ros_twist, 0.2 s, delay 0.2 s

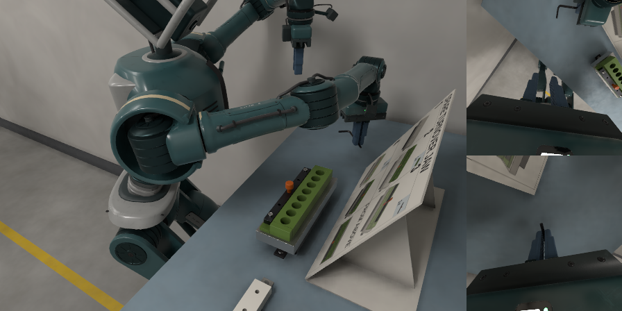R 519 96 53, -1 0 -100, -99 -13 1, 5. L 348 167 249, -1 1 -100, 1 -100 -1, 24. Base. Camera 241 -773 586, -8 83 -55, 100 5 -6

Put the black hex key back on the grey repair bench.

right_twist: {linear: {x: 0.000, y: 0.000, z: -0.057}, angular: {x: 0.00, y: 0.00, z: 0.00}}
right_gripper: {position: 0.000}
left_twist: {linear: {x: 0.000, y: 0.000, z: 0.000}, angular: {x: 0.00, y: 0.00, z: 0.00}}
left_gripper: {position: 0.024}
cmd_vel: {linear: {x: 0.000, y: 0.000}, angular: {z: 0.00}}
